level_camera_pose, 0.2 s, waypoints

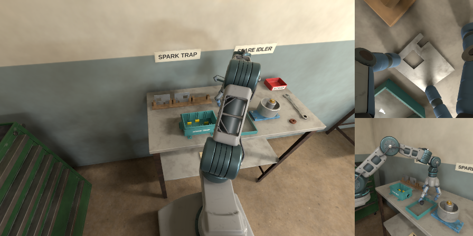R 292 631 676, 1 100 -2, 98 0 19, 66, tips 0 -42 157, 103 0 153, 0 43 157, -124 0 138. Base. Camera 650, 0 75 66, 100 0 0
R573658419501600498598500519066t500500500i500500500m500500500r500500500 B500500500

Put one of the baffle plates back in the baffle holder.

R573657419500600500598500518051t500512497i495500503m500479494r506500506
